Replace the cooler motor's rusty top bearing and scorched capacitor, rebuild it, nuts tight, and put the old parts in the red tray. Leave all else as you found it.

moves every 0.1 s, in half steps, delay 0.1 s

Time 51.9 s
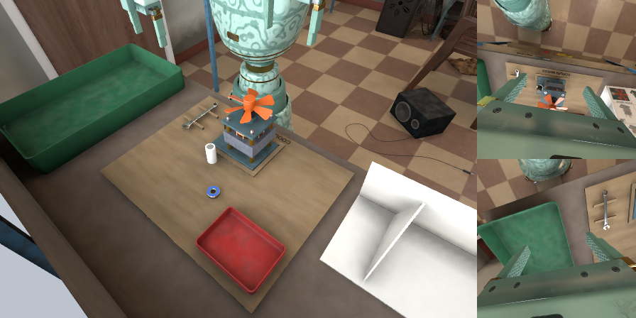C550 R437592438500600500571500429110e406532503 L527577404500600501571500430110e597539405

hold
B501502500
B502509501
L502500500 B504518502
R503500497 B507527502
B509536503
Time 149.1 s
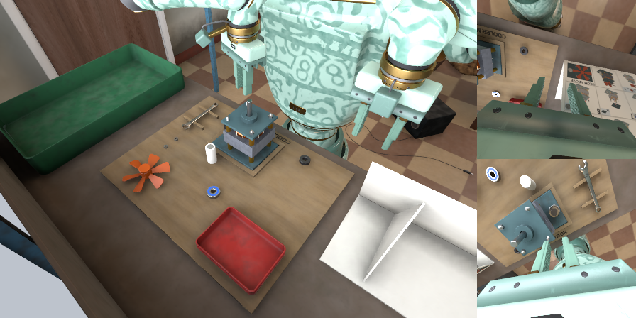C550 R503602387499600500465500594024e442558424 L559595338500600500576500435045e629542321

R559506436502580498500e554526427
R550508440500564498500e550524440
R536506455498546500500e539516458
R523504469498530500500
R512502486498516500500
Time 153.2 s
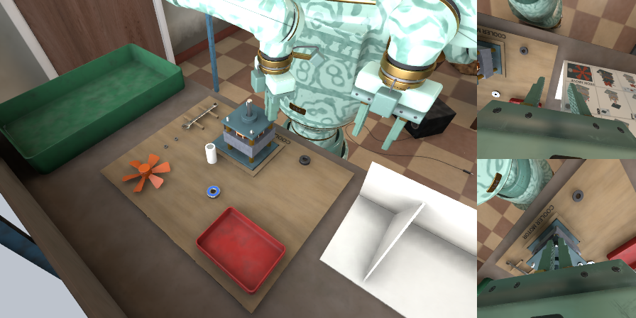C550 R516610373500600500548500412009e457543413 L559596338500600500576500435045e629542321

R500498500500386500500
R500498500500386502500
R500498500500384502500
R500498500500392500500
R500498500500432500500
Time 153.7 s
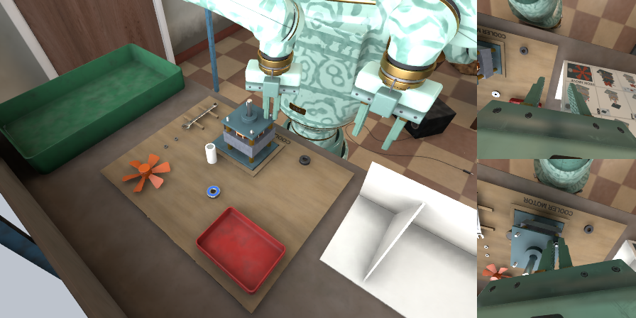C550 R516610373500600500600500508009e458540413 L559596338500600500576500435045e629542321

hold
hold
hold
R500498500498500500510
R500498500498500500509
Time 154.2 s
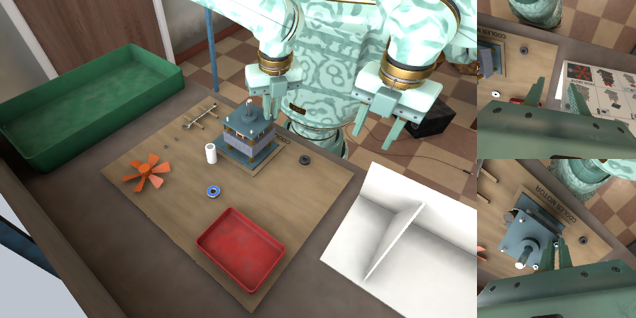C550 R516610373500600500598500519019e458540413 L559596338500600500576500435045e629542321

hold
hold
R500500502500526500500e497508496
R500500502500572500500
R500500500500606500500
R500498500500616500500
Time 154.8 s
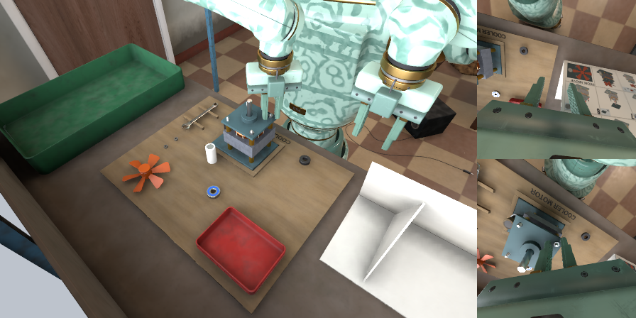C550 R516610373500600500599500484018e457541413 L559596338500600500576500435045e629542321

R502500502500618500500
R502500502500618500500
R500500502500618498500
R500498500500618498500e491524498
R500498500500618500500
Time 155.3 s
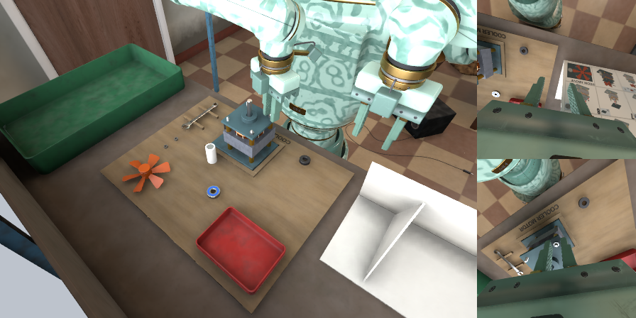C550 R516610373500600500532500405018e456545412 L559596338500600500576500435045e629542321

R500500500500618500500
R500500502500616500500
R500500502500618500500
R500498502500618500500
R500498500500618500500
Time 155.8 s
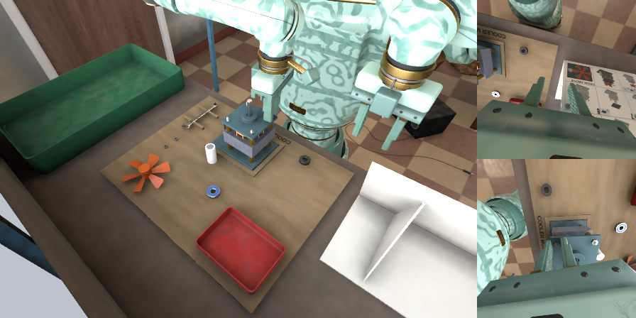C550 R516610373500600500423500436018e455550412 L559596338500600500576500435045e629542321

R500500500500618500500
R500500502500618500500
R500500502500616500500e499528494
R502500502500616500500
R500500500500618500500
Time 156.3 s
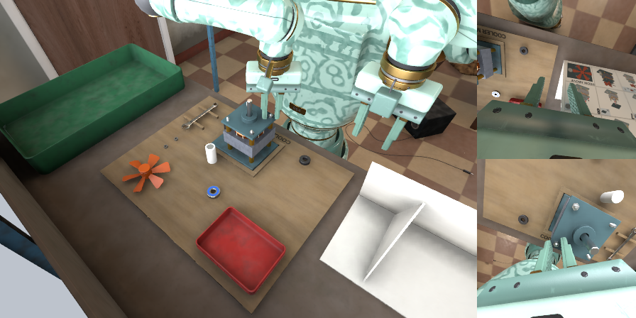C550 R516610373501600500404500528018e454556411 L559596338500600500576500435045e629542321

R500498500500618500500
R500498502500618500500
R502500502500618500500e503534493
R500500500500618500500
R500500500500618500500
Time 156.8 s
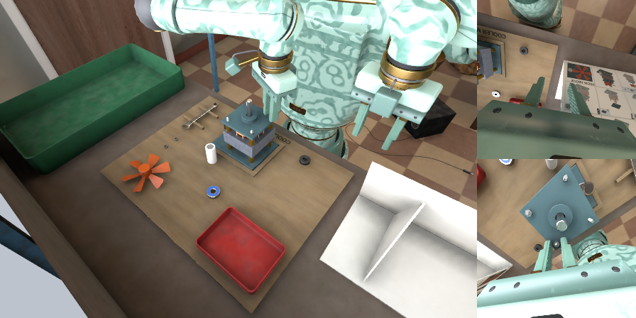C550 R516610373500600500481500598018e454564410 L559595338500600500576500435045e629542321

R500500502500590500500
R502500502500544500500
hold
hold
hold
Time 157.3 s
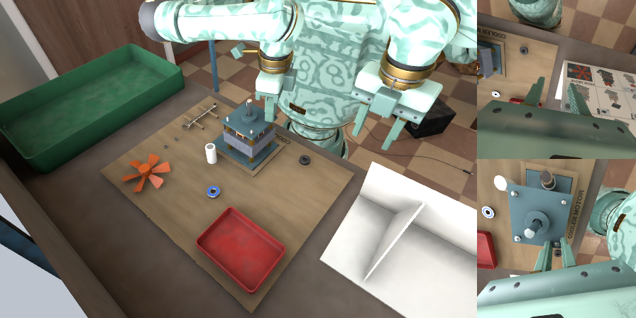C550 R516610373500600500533500594018e454567409 L559596338500600500576500435045e629542321

R500498500500500500482
hold
hold
hold
R500498500500474500500
R500498500500426500500
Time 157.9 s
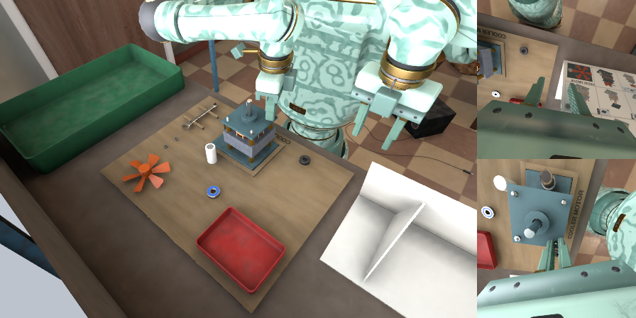C550 R516610373500600500526500596009e454567409 L559596338500600500576500435045e629542321

R500498500500394500500
R500498500500384502500
R500498500498382502500e502472502
R500498500498382500500
R500498500500382500500
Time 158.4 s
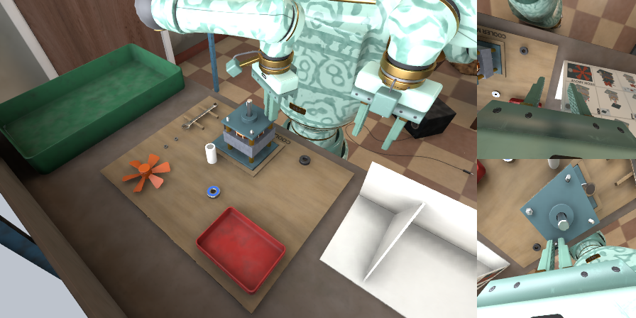C550 R516610373500600500430500572009e454559410 L559596338500600500576500435045e629542321

R500498500500382500500
R500498500498384500500
R500498500498384500500
R500498500500382500500
R500498500500382500500
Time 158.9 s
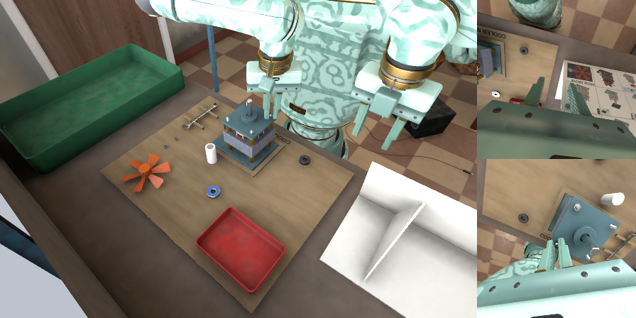C550 R516610373500600500402500482009e455551411 L559596338500600500576500435045e629542321

R500498500500382500500
R500498500498382500500
R500498500498382500500e504488501
R502498500500382500500
R502498500500382500500
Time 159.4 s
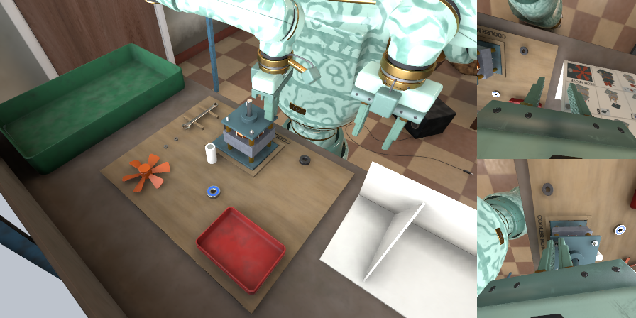C550 R516610373500600500482500402009e456547412 L559596338500600500576500435045e629542321

R502498500500382500500
R502498500500384500500
R500498500500384500500
R500498500500382500500
R500498502498382500500
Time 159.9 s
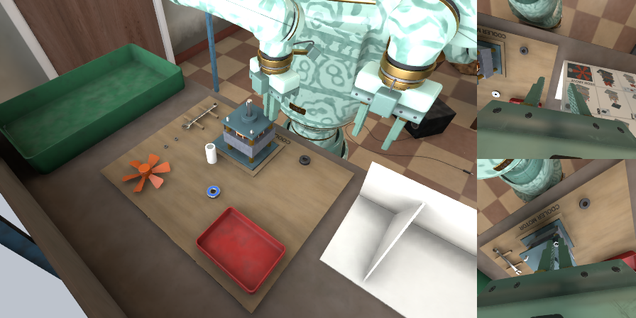C550 R516610373500600501571500430009e457542413 L559596338500600500576500435045e629542321

R500498502498382500500
R500498502500382500500
R500498502500408502500
R500498502500454502500
hold
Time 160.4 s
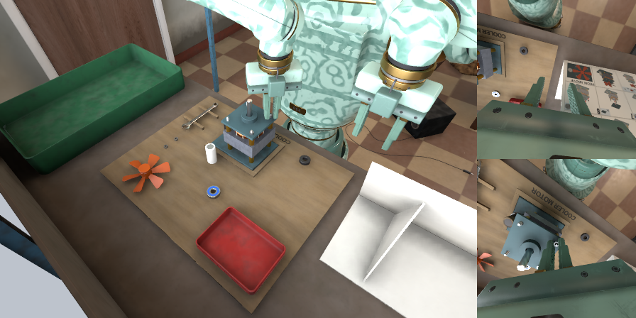C550 R516610373500600500599500517009e458539413 L559596338500600500576500435045e629542321

hold
hold
hold
R500498502500500500510
R500498502500500500509
hold
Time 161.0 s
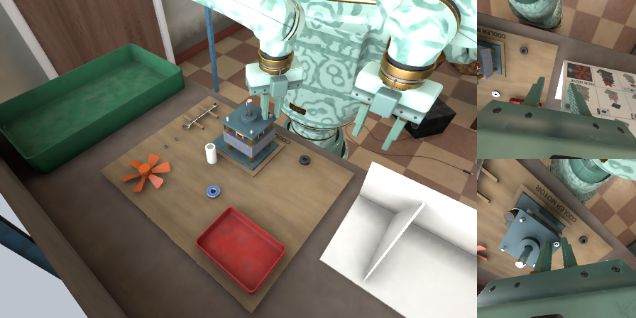C550 R516610373500600500598500519018e458539413 L559595338500600500576500435045e629542321

R500500500
R500500500500526500500
R500500500500572500500
R500498500500606500500
R500498502500616500500
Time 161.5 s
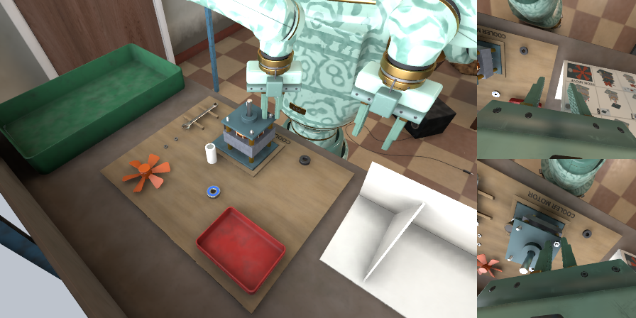C550 R516610373500600500596500474018e458540413 L559596338500600500576500435045e629542321

R502500502500618500500e491520498
R502500502500618500500
R500500500500618500500
R500500500498618500500
R500498500498618500500
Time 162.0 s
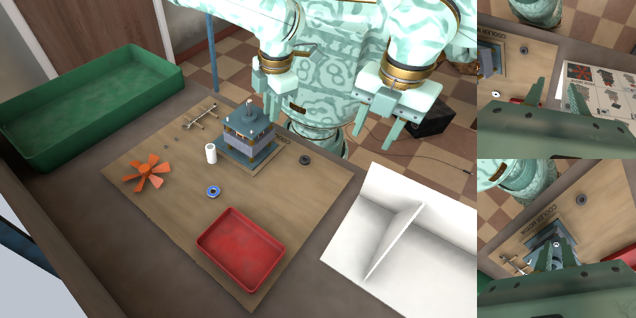C550 R516610373500600500521500402018e456545412 L559596338500600500576500435045e629542321

R500498502500618500500
R500500502500618498500
R500500500500618500500
R500500502500618500500
R500498502500616500500
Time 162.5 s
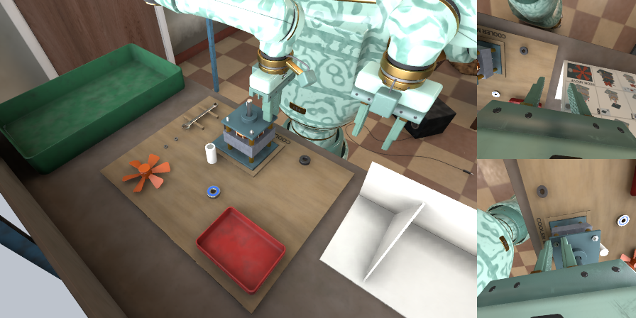C550 R516610373500600500416500445018e455549412 L559596338500600500576500435045e629542321

R500498502500618500500e497526494
R500500500500618500500
R500500500500618500500
R500498502500618500500
R500500502500618502500
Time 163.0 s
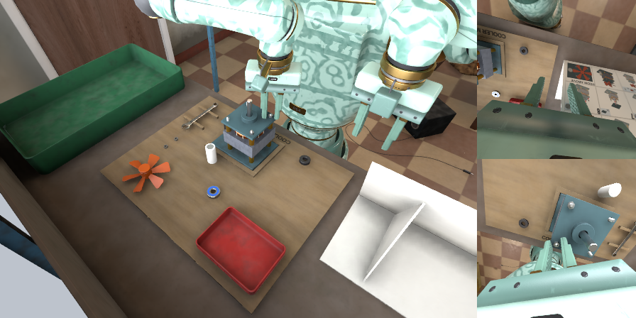C550 R516610373501600500408500539018e454555411 L559596338500600500576500435045e629542321

R500500500500616502500
R502500500500616500500
R502498502500618500500e501536494
R500500502500618500500
R500500500500618500500
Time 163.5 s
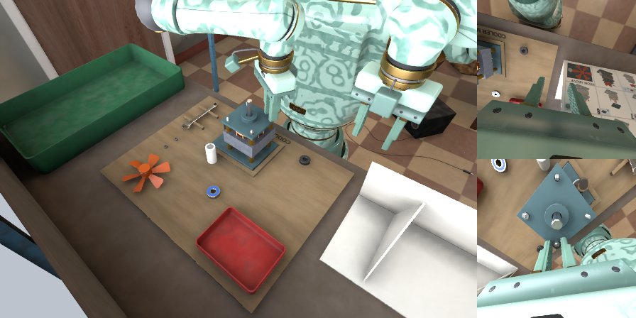C550 R516610373500600500492500600018e454563409 L559596338500600500576500435045e629542321

R500500502500592500500
R500500502500544500500
hold
R500498500500500500500
hold
R502498502500500500482
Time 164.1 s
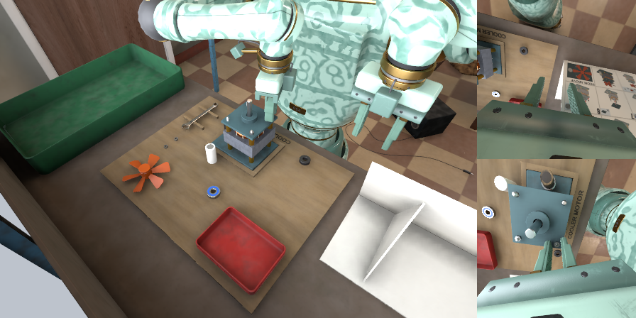C550 R516610373500600500533500594018e454566409 L559596338500600500576500435045e629542321

hold
hold
hold
R500500500500474500500
R500500500500428500500
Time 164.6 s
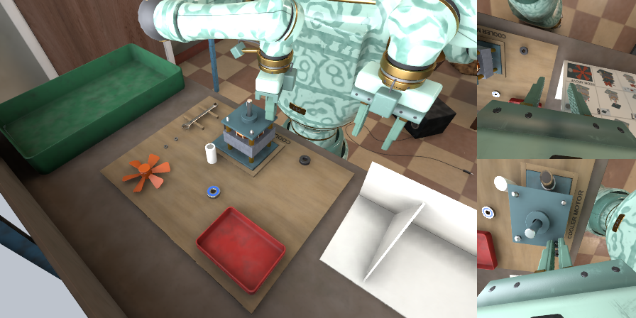C550 R516610373500600501519499598009e454566409 L559595338500600500576500435045e629542321

R500500500498394500500
R500500500498384502500
R500500500498382502500
R500500500500382500500
R500500502500382500500
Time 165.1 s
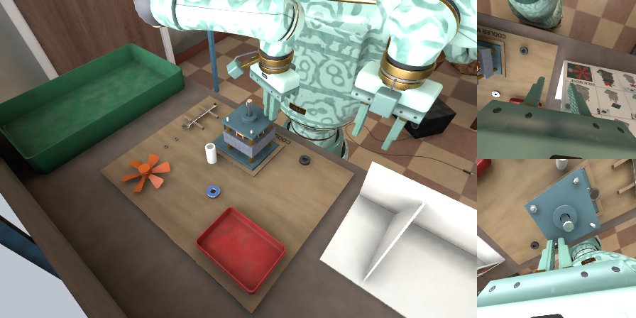C550 R516610373500600500430500571009e454557410 L559596338500600500576500435045e629542321

R500500502500384500500e504480501
R500498502500384500500
R500498502500382500500
R500498500500382500500
R500498500498382500500
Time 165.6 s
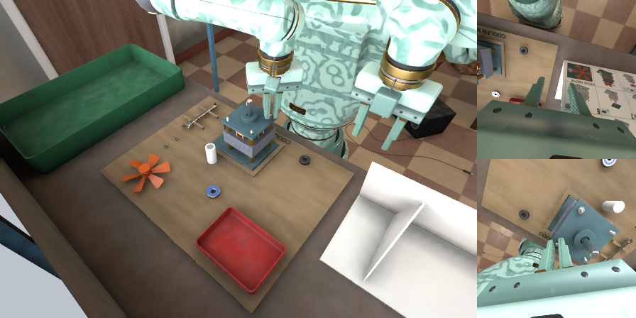C550 R516610373500600501404500471009e455551411 L559596338500600500576500435045e629542321

R500498500498382500500
R500498500500382500500
R500498500500382502500
R500498500500382502500
R500498500500382500500
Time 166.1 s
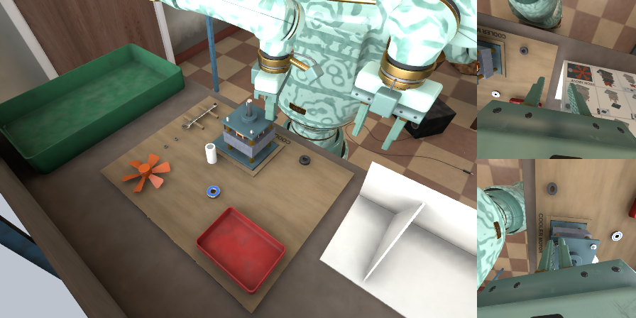C550 R516610373500600500482500402009e456545412 L559596338500600500576500435045e629542321

R500498500500384500500
R500498500500384500500
R500498500500382500500
R500498500500382500500
R500498500498382500500
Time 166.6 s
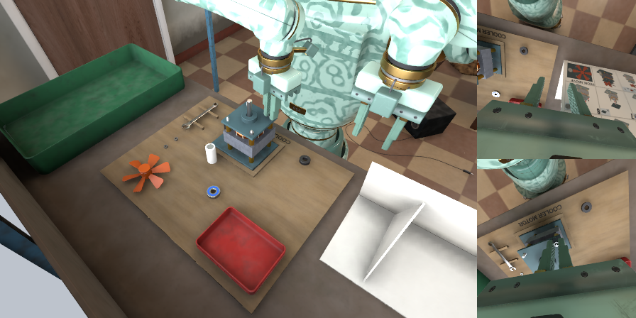C550 R516610373500600500585500447009e457541413 L559596338500600500576500435045e629542321

R500498500498382500500
R500498500500382500500
R500498500500408502500
R500498500500454502500
hold
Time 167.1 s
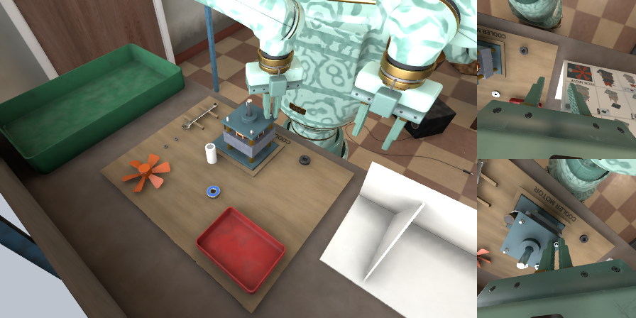C550 R516610373500600500598500518009e458539413 L559596338500600500576500435045e629542321

hold
R500498500500500500510
R500498500500500500509
hold
hold
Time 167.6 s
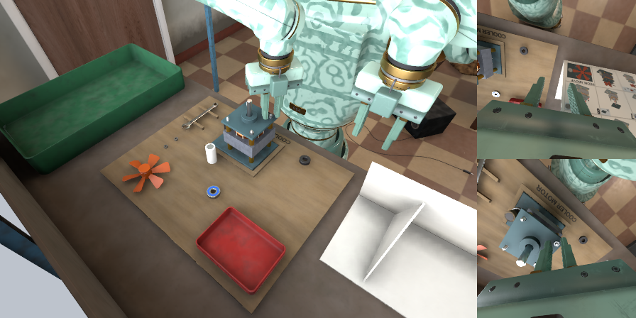C550 R516610373500600500598500519018e458539413 L559596338500600500576500435045e629542321

R500500502500508500500
R500500502498550500500e495512497
R500500502498592500500
R500500500500612500500
R502500500500618498500
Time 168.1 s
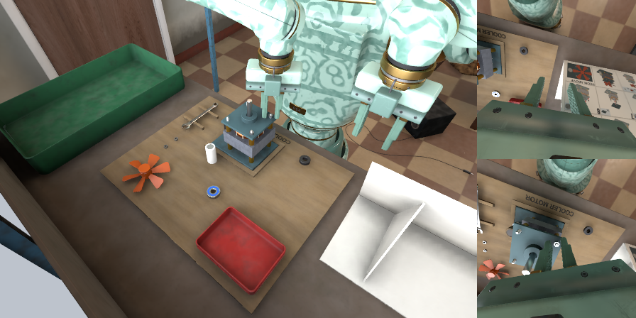C550 R516610373500600500593500464018e457541413 L559596338500600500576500435045e629542321

R502500502500618498500
R500498502500618500500
R500498500500618500500
R500500500500618500500
R500500502500618500500
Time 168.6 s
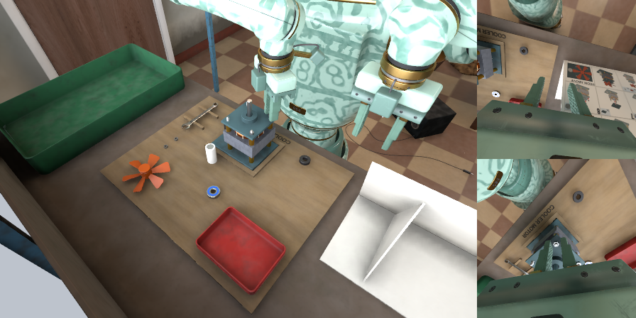C550 R516610373500600501499501400018e456544412 L559596338500600500576500435045e629542321

R500498502498618500500
R500498502498618500500e493522497
R500500502500618500500
R500500500500618500500
R500500500500616500500
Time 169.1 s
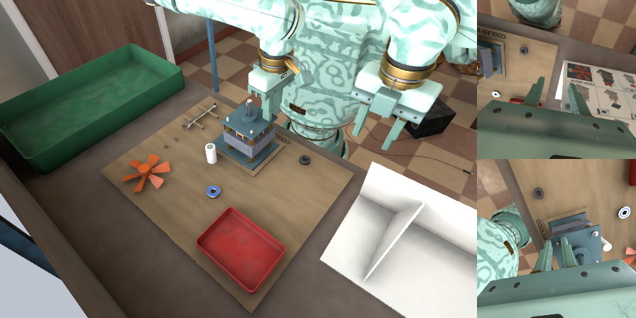C550 R516610373500600500411500455018e455549412 L559596338500600500576500435045e629542321

R500498502500616500500
R500498500500618500500
R500500500500618500500
R502500502498618500500e499530494
R500500502498618500500
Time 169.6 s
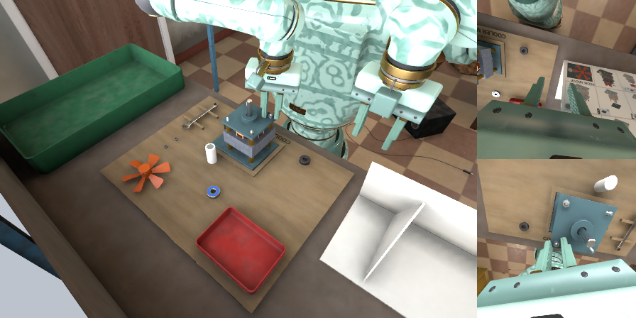C550 R516610373500600500413500549018e454555411 L559596338500600500576500435045e629542321

R500500502500618500500
R500500500500618500500
R502498500500616500500
R500500502500616500500
R500500502500610500500
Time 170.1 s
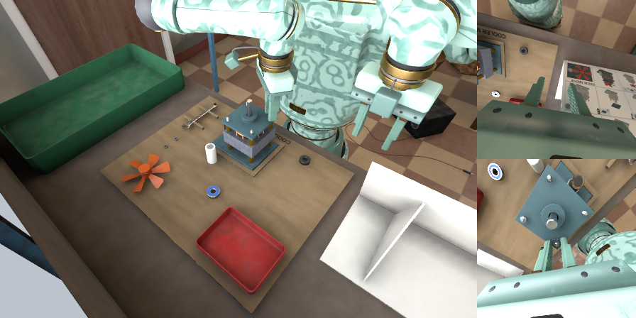C550 R516610373500600500513500599018e454563410 L559596338500600500576500435045e629542321

R500500500500570500500
R502500500500526500500
hold
R500498502
R500498502500498500482
